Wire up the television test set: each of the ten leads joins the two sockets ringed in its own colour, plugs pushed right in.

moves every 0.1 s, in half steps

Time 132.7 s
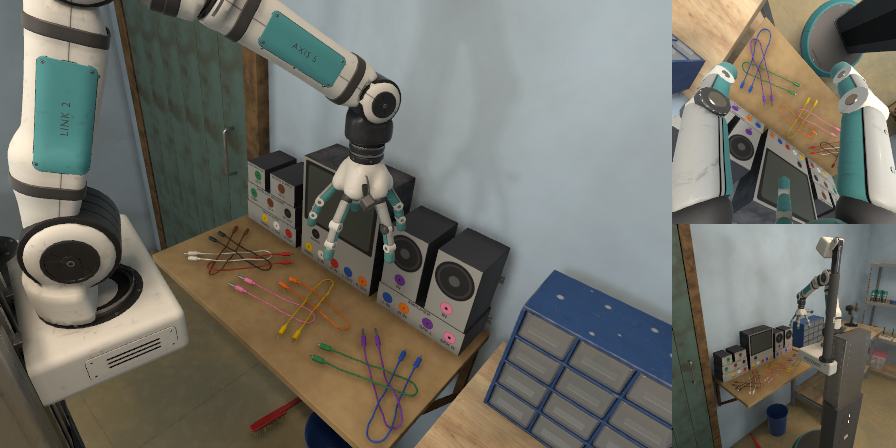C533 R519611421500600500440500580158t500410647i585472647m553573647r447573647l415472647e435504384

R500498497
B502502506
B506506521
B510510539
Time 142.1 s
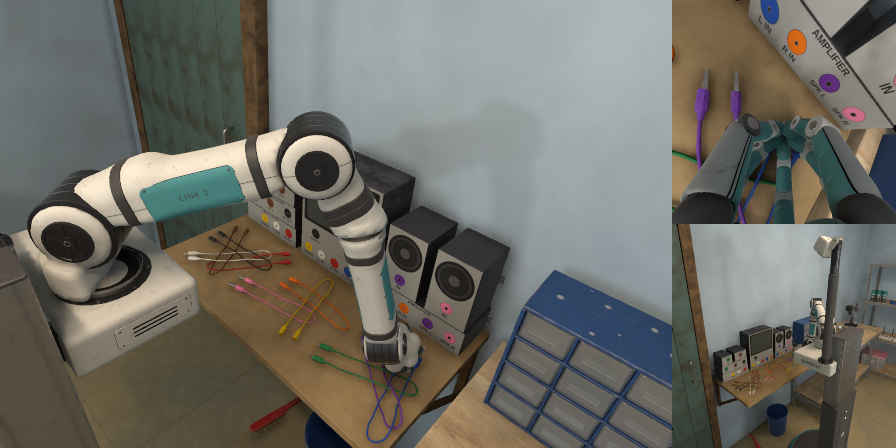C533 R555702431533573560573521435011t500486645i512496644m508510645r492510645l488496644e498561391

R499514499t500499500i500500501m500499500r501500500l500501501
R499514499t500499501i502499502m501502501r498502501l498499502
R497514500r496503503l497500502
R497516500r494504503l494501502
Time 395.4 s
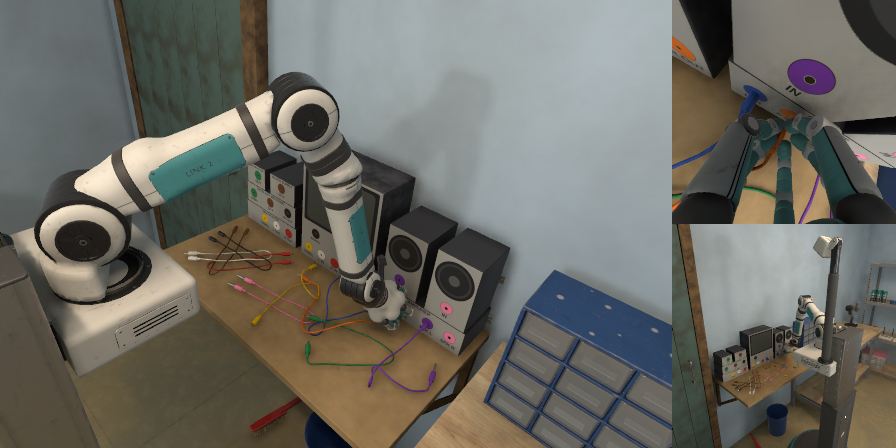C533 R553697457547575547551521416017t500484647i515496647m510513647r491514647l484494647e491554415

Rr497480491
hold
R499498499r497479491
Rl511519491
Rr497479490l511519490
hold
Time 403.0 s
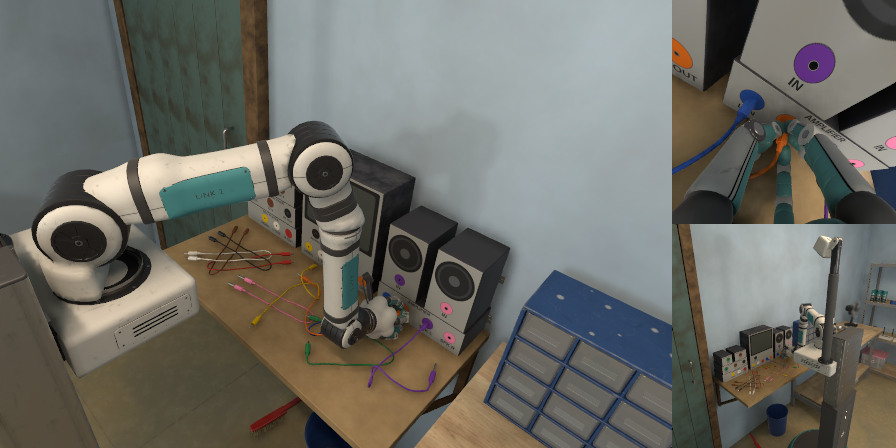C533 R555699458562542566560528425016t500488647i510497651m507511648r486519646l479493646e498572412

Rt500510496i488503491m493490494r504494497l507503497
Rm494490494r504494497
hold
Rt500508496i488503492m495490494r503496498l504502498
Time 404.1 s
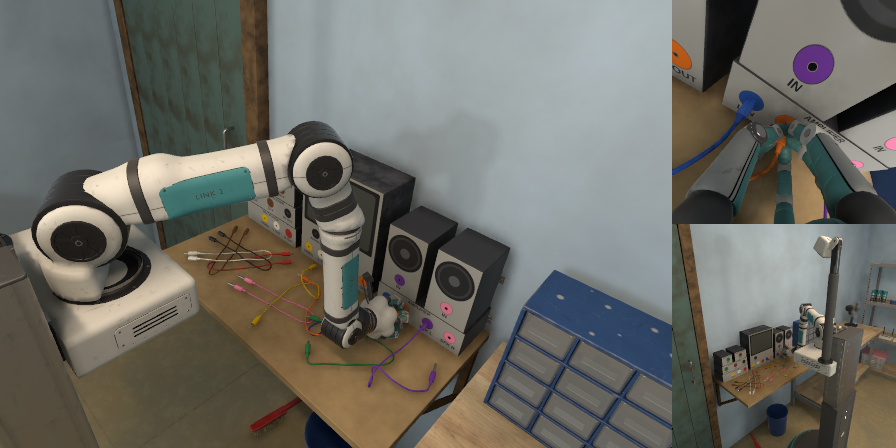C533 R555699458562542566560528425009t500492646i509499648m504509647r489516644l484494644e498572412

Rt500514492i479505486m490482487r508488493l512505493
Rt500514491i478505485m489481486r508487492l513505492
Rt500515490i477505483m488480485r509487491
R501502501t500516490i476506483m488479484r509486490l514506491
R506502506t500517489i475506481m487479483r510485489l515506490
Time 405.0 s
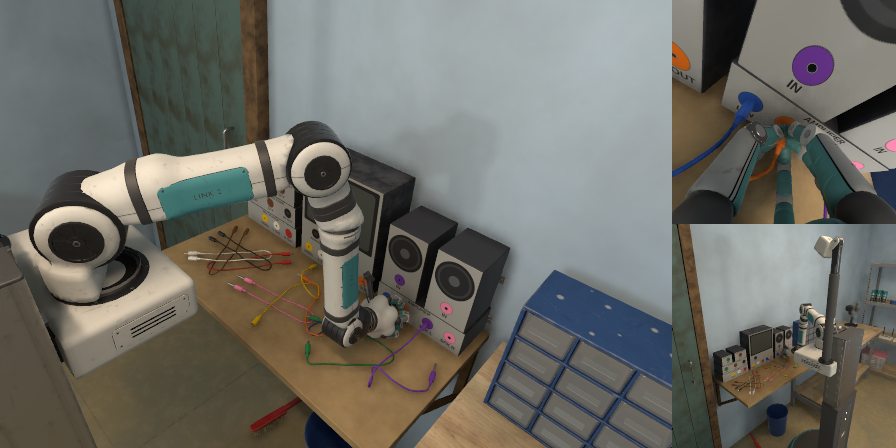C533 R555698459562542566560528425008t500493646i508500647m503510646r489515644l486494643e498572412

R519502520t500520487i471507477m485474479r513481486l519508487
R521504522t500520486i471507476m485473477r514480485l519509486
R521504522t500520486i470507475m485472476r515480484l520509486
Rt500521485i469507474m485471475r516479483l520510485
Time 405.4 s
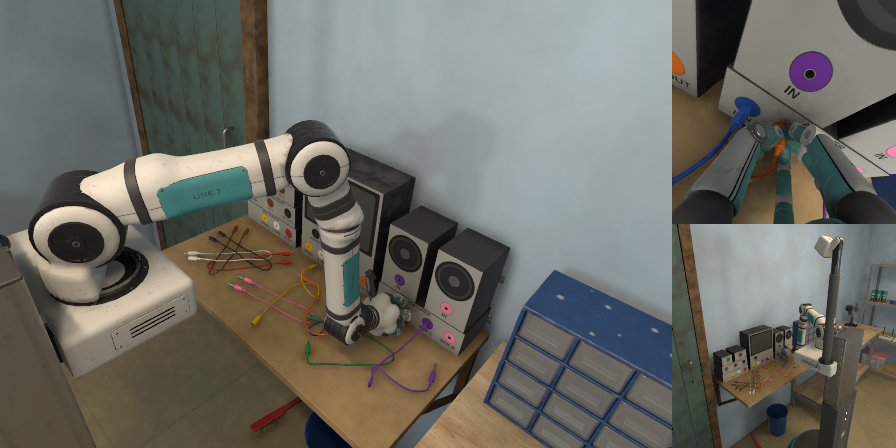C533 R556698460562542566560528425008t500494645i507501646m502511646r489515644l488493642e498572413

R514506514t500521485i469507473m484470474r516478482l521510485
Rt500522484i468507472m484470473r517477481l521511484
Ri467507471m484469472r517477480l522511483
R511506512t500523483i466507470m483468471r518476479l523511482
R508506509i467507470m482469471
R506506506t500515489i476504479m488477480r514482486l516509488
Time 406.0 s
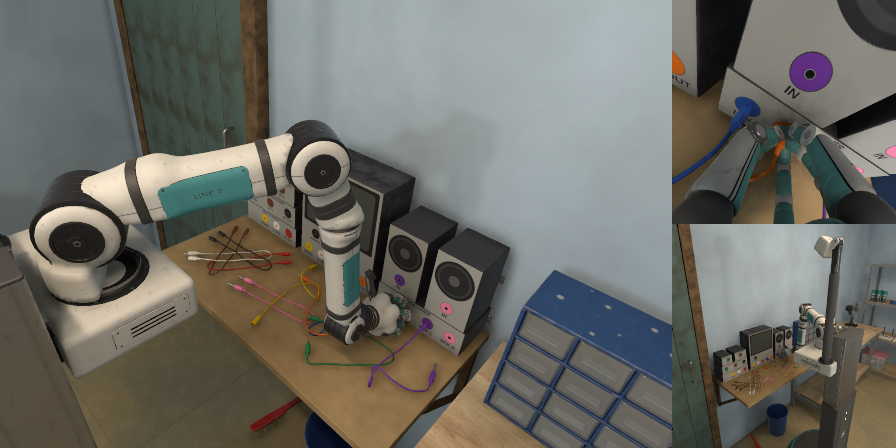C533 R556698460562542566560528425008t500494645i507502646m502511646r489515644l488493642e498572413

R504506504t500496498i498497494m501495494r504495497l501504499
R503506503t500483501i517491500m511510500r496506502l488499504
R501504501t500480502i518491502m514513502r494508503l485499505
R499502499t500482503i516493503m515514503r493509504l484499505
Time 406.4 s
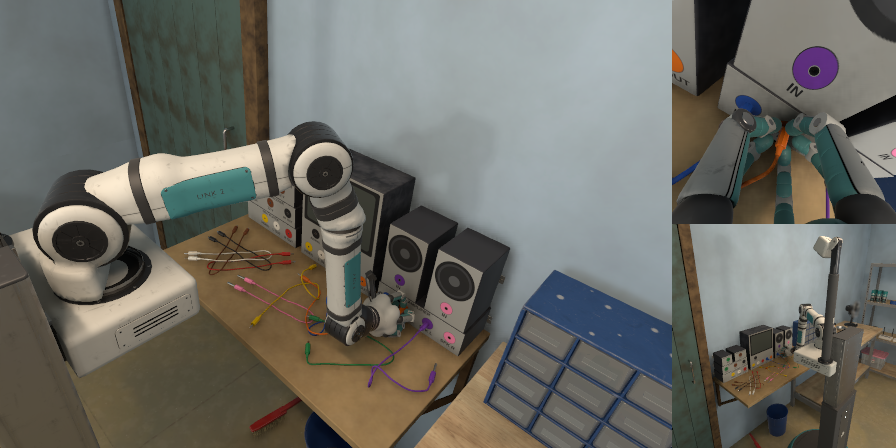C533 R557699460562542566560528425030t500478645i516496644m512519646r486520646l477492646e498573413

R497496497i513494504m508507502r496505502l488499503
R497492497t500494501i513495503m502502500r499501500
R497490497i513495503m499499500
R496486496t500501500i512496503l501500500
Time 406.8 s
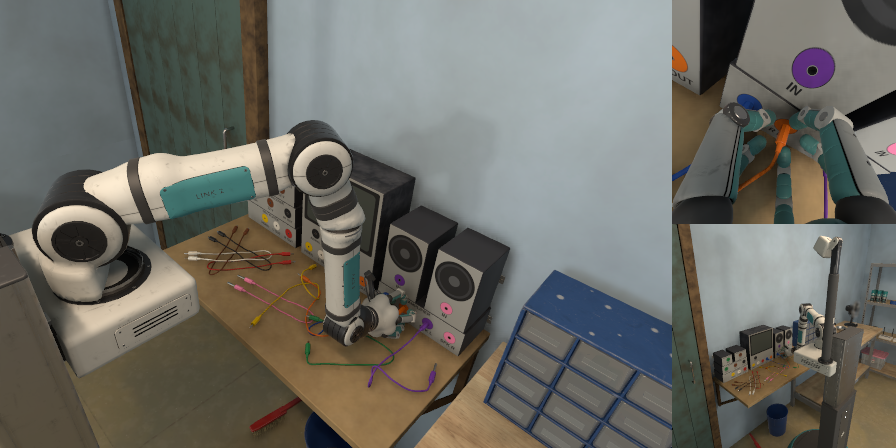C533 R556698460562542566560528425041t500470647i524492645m517523647r484523647l469491648e498572412

R493480493i511496503l504500499
R489472488499500501500i509497503l505500499
R485462484497500503500t500502500i504498502m499499500r501499500
R473456481494500506500t500502500i495502500l503501500
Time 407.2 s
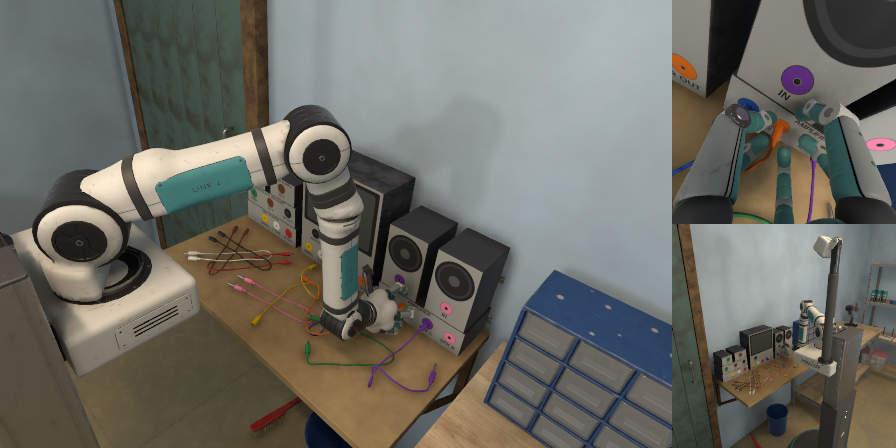C533 R553692457562544565560528425039t500473647i533489648m516522647r484522647l473491647e496565411

R464456482491500508500i493503499m499499500
R465464487490500510500t500502499i495502498m499498499r501498499l503501499
R473476492488498511500t500501500i496501499m500499500r500499500l501500500
R486488497491498508500
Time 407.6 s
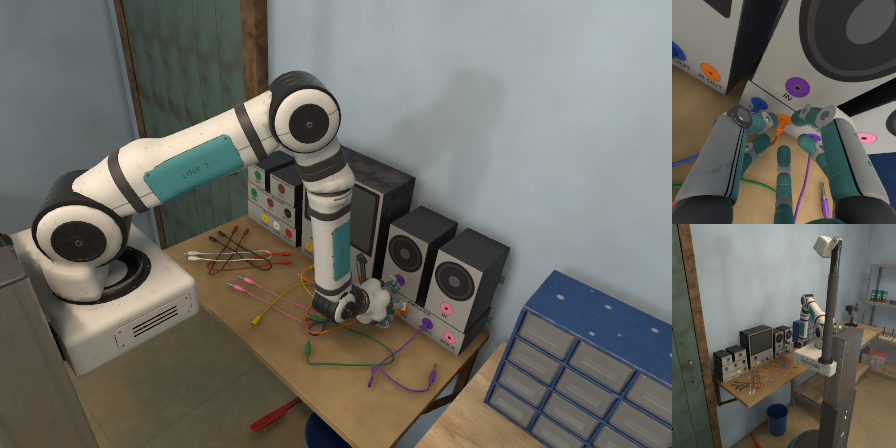C533 R547685454558554562558526423035t500475646i526491646m515521646r485521646l475492647e492553410

R494496497497500503500t500499500
hold
R499498499
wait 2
R502498493499498501500t500502500i497501500m498498500r502498500l504501499
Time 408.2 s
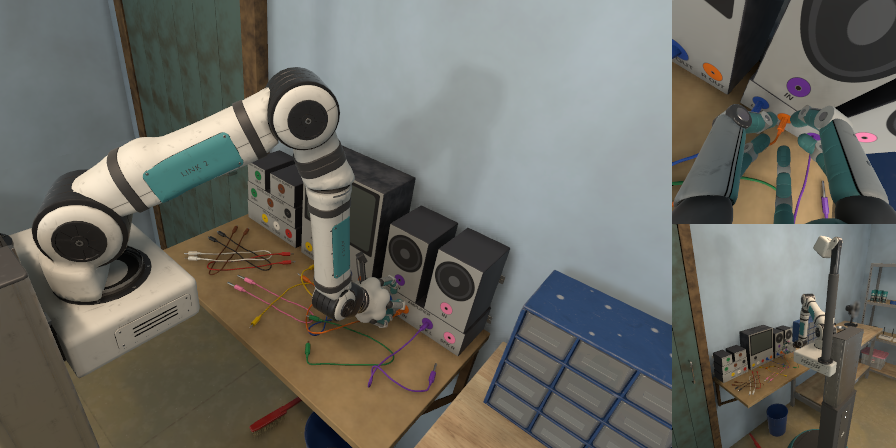C533 R546685454557554561558526423036t500474646i525492646m516521647r484521647l475492647e491551410

R505500485497496503500t500506500i494502500m496495500r504495500l506502499
R513502465496492504500t500509500i491503500m496495500r504495500l505502500
R521504444493488507500t500504500i495502500r503496500l504502500
R528506423490484507500t500505500i495502500m497496500r503496500l504501500
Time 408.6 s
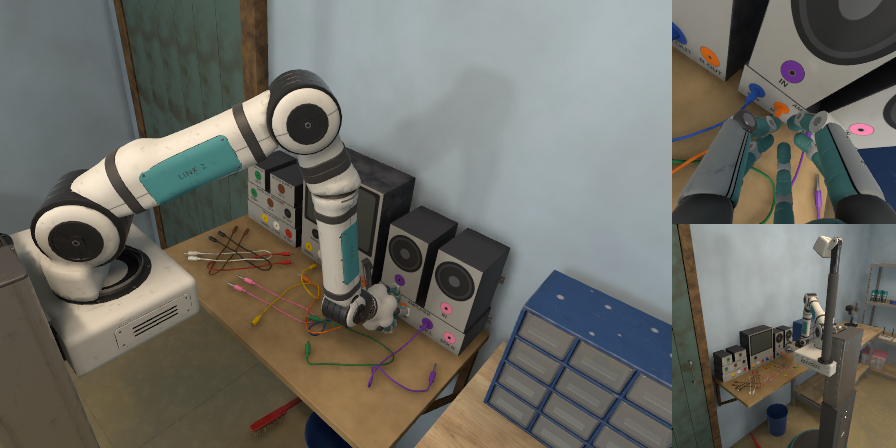C533 R549686447552559562561525425024t500481646i518494647m512516647r488516647l480494647e492551403

R533508413489484508500t500501500i499501499m499499499r501499499l501500499
R533510410489484508500t500507497i490503495m494492495r506492495l509503495
R531510411489484508500t500501500i498500500m499499500r501499500l501500500
R531510411489484508500t500501499i498500499m499499499r501499499l501500499
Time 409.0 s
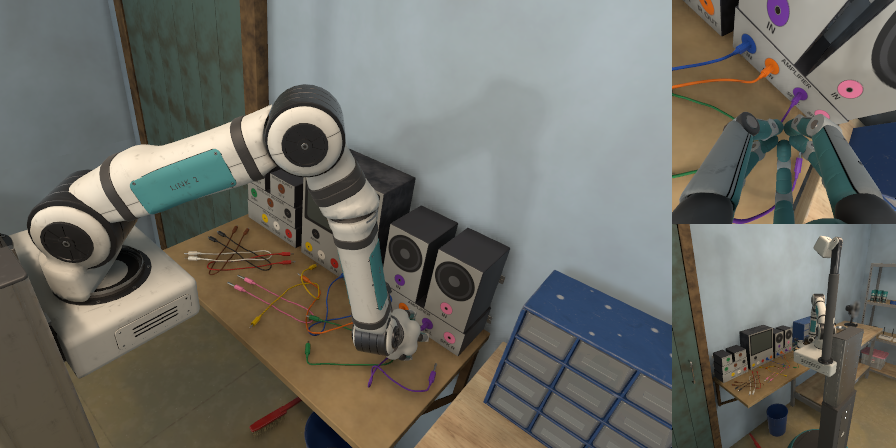C533 R556689428540567563569523431012t500485645i512496644m508511644r492511644l486495644e495552388

R533510413487484507500t500509495i488504493m492490493r508490493l512504493
R530514416487484507500t500519488i475508481m484479481r515479481l525508482
R528516420489484505500t500521486i473509478m483477478r517477478l527509479
R523520434490486504500t500512492i482506487m489485487r511485488l517506488
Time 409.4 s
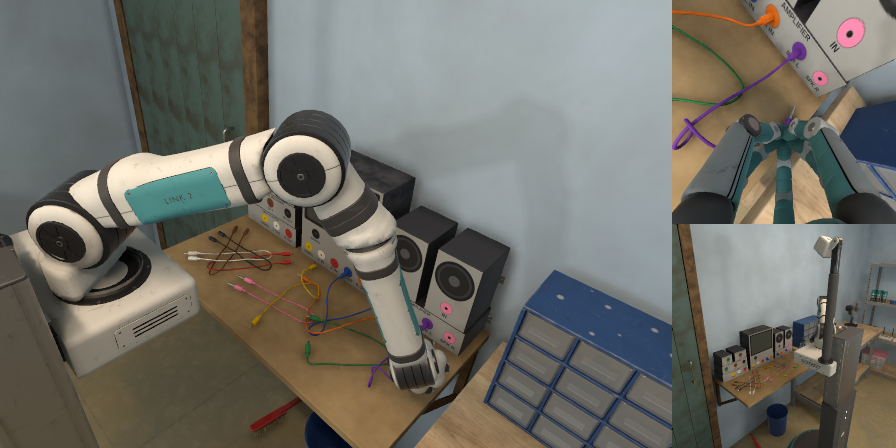C533 R564693409529574561576521438002t500490643i507498642m505508642r495507641l492497641e496557377

R517520451490488504500t500493504i509498505m505506505r494506505l491498506
R508516473493492504500t500493503i508499504m505505504l491499505
R502510490t500496502i504500502m502502502r496503502l495500503
R499504499499498499500t500497501i504499501m502502501r497502501l496500501
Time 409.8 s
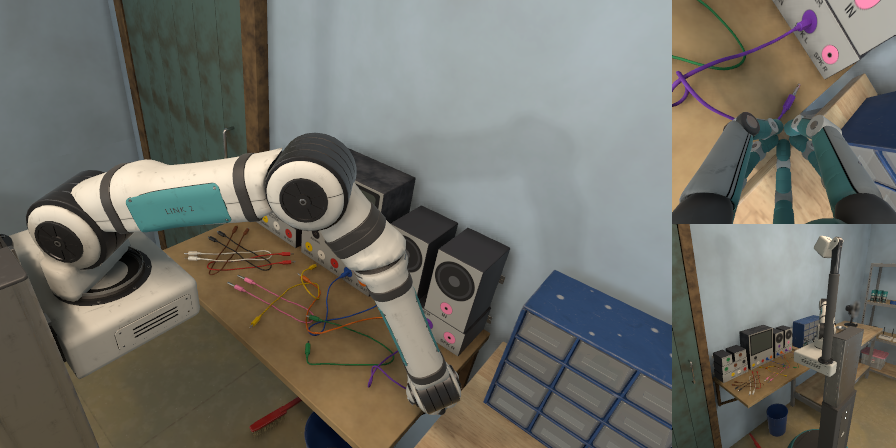C533 R566697402523577559579520442014t500484645i513497645m509512645r491511645l485496645e498562374

R497498500t500506497i492502495m494493495r505493495l508503495
Rt500513493i482505489m489485489r511485489l518505489
Rt500518488i475508482m485479482r516479482l525507482
Rt500513492i482507487m489484487r512484487l518507487
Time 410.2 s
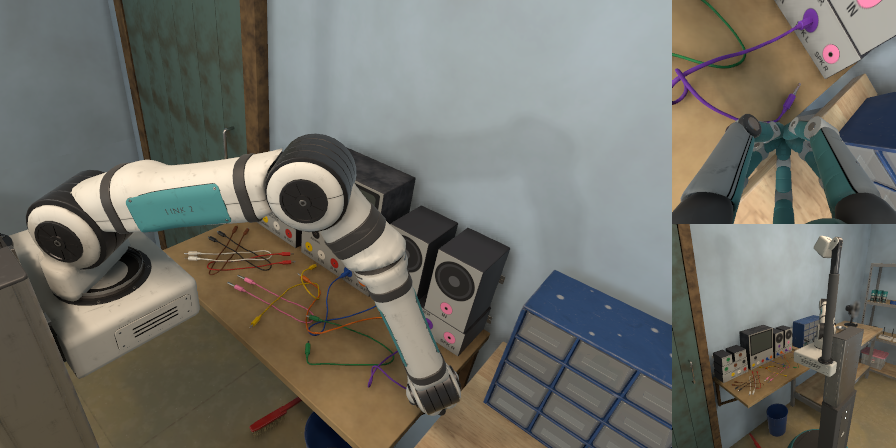C533 R566697401524578559580519443003t500490643i507497642m505507642r495507642l492496642e498562374

Rt500505496i492504494m494491493r506492494l508504494
Rt500499500i501501500m498499499r500499500l499502500
Rt500496502i506500502m501502502r497503502l495500502
Rt500497502i505500502r497503502l495501502
Rt500498501r498501501l497501501
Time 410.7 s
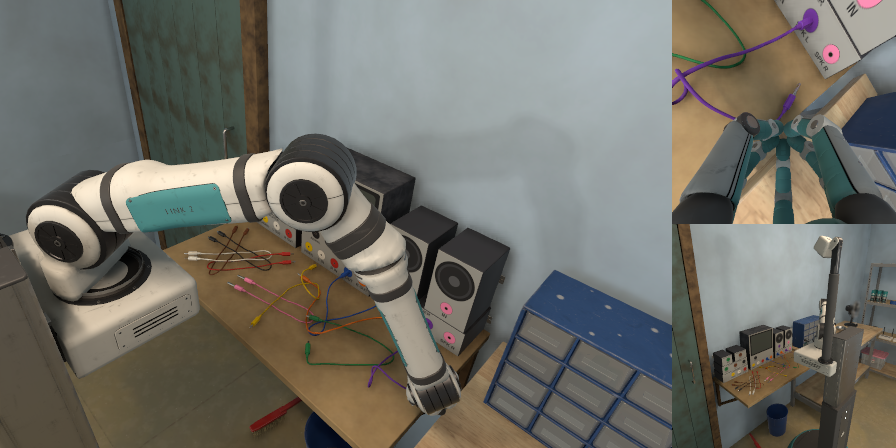C533 R566697402524577559580519443011t500486645i513496644m507510645r491510644l486496644e498562374

Rt500507496i491503495m494491494r505492494l509504495
Rt500514491i480507487m488483486r512483486l520507487
Rt500516490i478507483m486481483r513481483l522508484
Rt500508495i488505491m493489490r508489491l512505491
Rt500501500i497502498m499496497r502496498l502503498
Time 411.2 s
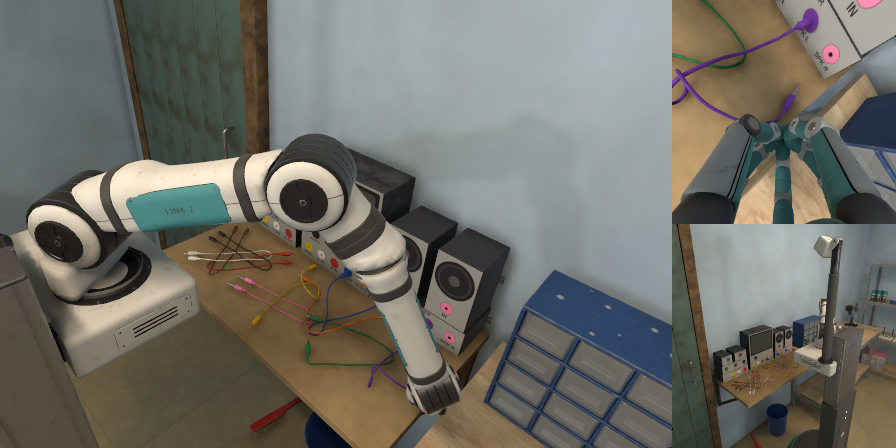C533 R566697402524577559580519443002t500490642i508497642m504507642r493507642l491496642e498562374

R496496501t500495503i506499503m504503502r497503503l494500503
Rt500495502r497503502l494500502
hold
Rt500502499i497502498m498497498r502497498l502502498
